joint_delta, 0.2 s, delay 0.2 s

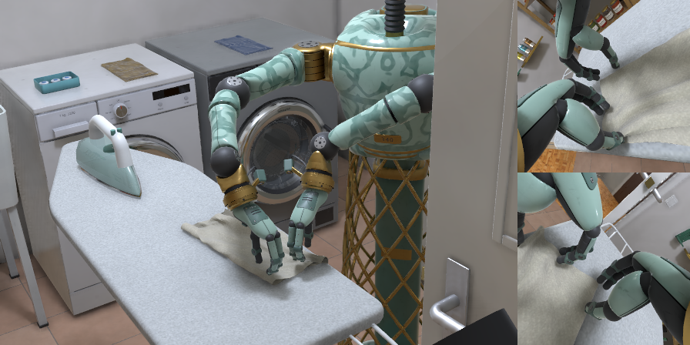R joints 88 34 71 57 -52 -42 -49, 528 -162 917, 4 0 -100, 59 81 2, 31, tips 12 18 104, 18 61 105, 3 61 105. L joints 97 -19 57 64 70 55 -87, 452 -112 909, 1 0 -100, -99 11 -1, 38, tips 12 -14 104, 18 -65 105, 3 -65 105. Torso joints 729. Camera 1613 223 1642, -85 -30 -42, -31 95 -6

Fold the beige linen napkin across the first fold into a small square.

R479475523449519475443501t500499500i500500500m500500500 L501499498507494505520501t500500500i500500500m500500501
